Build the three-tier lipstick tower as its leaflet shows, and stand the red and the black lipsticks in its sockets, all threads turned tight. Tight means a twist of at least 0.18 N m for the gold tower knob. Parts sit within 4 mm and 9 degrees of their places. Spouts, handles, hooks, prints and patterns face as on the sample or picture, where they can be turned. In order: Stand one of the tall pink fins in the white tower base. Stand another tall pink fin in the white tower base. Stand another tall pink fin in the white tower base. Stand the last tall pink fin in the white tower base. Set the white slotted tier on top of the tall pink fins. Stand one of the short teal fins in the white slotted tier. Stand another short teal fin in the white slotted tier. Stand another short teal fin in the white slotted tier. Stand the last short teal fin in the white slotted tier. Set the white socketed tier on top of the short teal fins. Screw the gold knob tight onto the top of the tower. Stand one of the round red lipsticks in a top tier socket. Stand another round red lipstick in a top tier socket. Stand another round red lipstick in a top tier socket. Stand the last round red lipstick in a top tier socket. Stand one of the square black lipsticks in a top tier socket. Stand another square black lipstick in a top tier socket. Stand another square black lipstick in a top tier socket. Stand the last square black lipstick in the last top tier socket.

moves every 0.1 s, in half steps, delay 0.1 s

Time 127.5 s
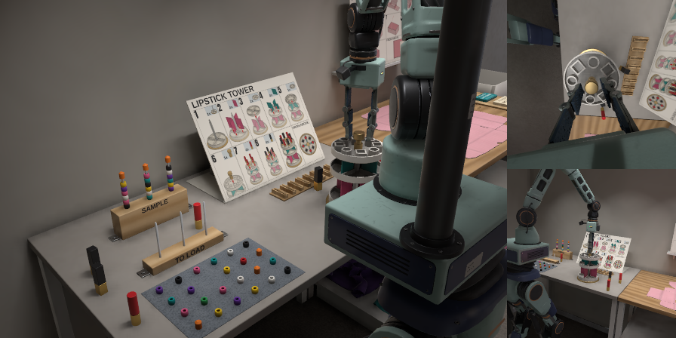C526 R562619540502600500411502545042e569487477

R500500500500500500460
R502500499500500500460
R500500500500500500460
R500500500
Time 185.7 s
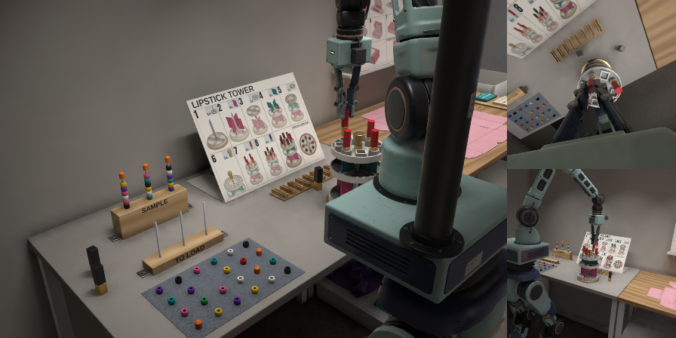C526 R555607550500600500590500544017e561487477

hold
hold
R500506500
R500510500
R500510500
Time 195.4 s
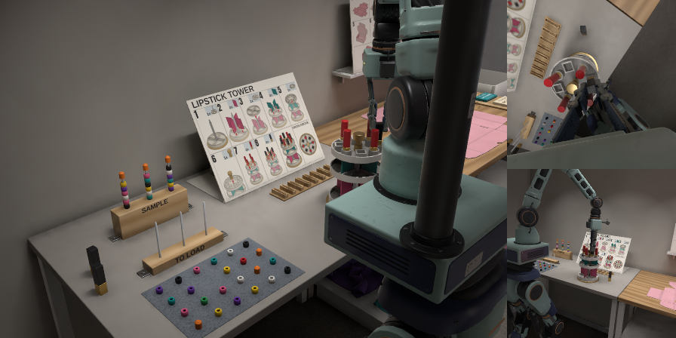C526 R575614540500600500600500494017e565486474

R500510500
R500510500
hold
R500500500
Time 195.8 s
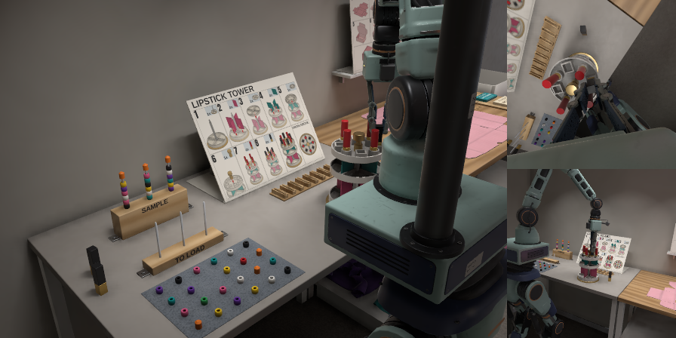C526 R575615540500600500600500493017e565486475

hold
hold
hold
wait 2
R500500500500500500513
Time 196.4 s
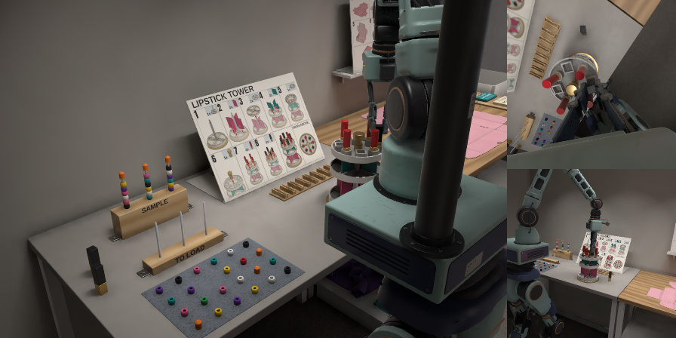C526 R575615540500600500600500494017e565486474

hold
hold
hold
R499496498
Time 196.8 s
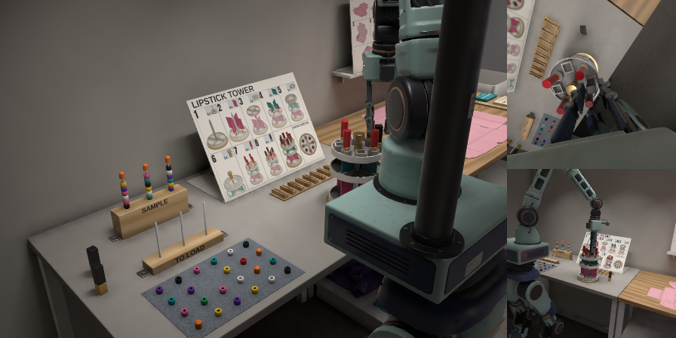C526 R575615540500600500600500494030e565486474

R499474498
R493454496
R468450482
R441462466500498500500
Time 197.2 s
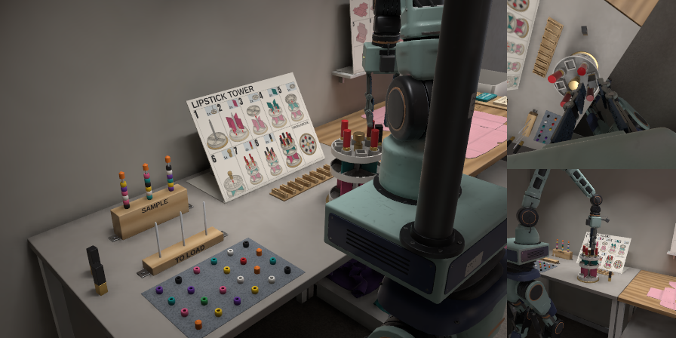C526 R572607538500600500600500493030e564483468

R418480456500492500500
R408494450500486500500
R408504448500486500500
R407508446500486500500
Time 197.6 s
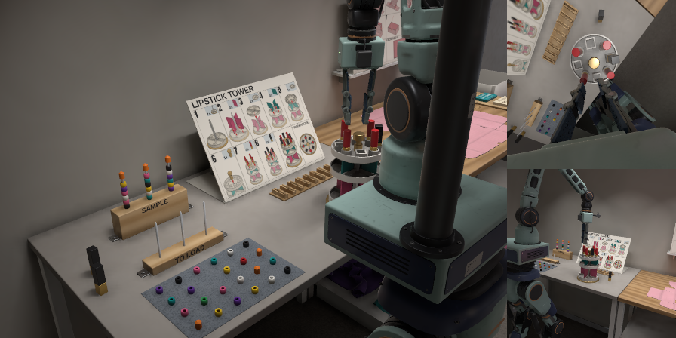C526 R553605528500600501600500501030e563481458

R407512446498486501500
R408514450498486501500
R408516450499486502500
R408516448499486502504
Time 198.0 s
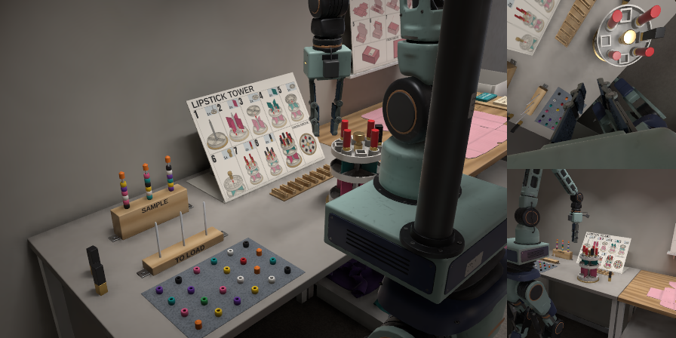C526 R532608517501600500599499512030e560481455

R410516449501486502500
R408518450500486500500
R408520450498486501500
R408520450499488502500
